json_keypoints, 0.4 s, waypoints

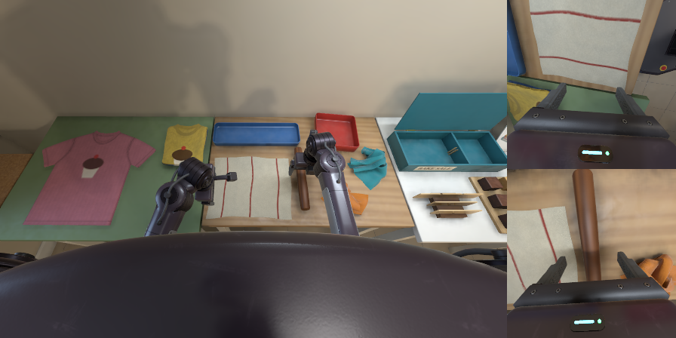R 470 -201 61, 5 0 -100, -2 -100 0, 98. L 382 147 110, 21 0 -98, -98 0 -21, 95. Base. Head 0 62. Camera 119 0 756, 47 0 -88, 0 -100 0
{"right": {"points": [464.5, -201.1, 181.3, 471.1, -142.1, 61.5, 469.3, -259.8, 61.3]}, "left": {"points": [357.5, 147.2, 227.5, 325.9, 147.6, 98.2, 438.3, 147.2, 121.8]}, "base": [0.0, 0.0, 0.000], "head": [0.000, 1.082]}

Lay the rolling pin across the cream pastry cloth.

{"right": {"points": [469.5, -200.0, 141.8, 470.5, -153.9, 21.8, 469.1, -245.9, 21.7]}, "left": {"points": [356.2, 147.3, 228.3, 352.3, 147.6, 104.9, 409.1, 147.4, 116.7]}, "base": [0.0, -0.1, 0.000], "head": [-0.001, 1.081]}
